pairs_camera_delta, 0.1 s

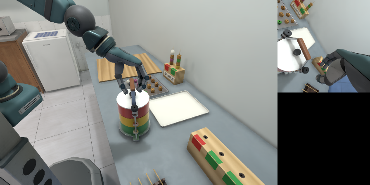R -20 -12 468, 13 96 26, 96 -19 22, 29, tips 15 25 124, 24 69 125, 7 69 125. Base. Camera 1382, -2 -81 -58

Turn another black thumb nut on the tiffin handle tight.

position x=+1 y=+28 z=+24 rotation rx=-0.1 ry=-0.3 rz=-0.3 grip=+1 thumb thumb_x=+0 thumb_y=+0 thumb_z=+0 index index_x=+0 index_y=+0 index_z=+0 middle middle_x=+0 middle_y=+0 middle_z=+0 | base forward=+0 left=+0 turn_left=+0.0
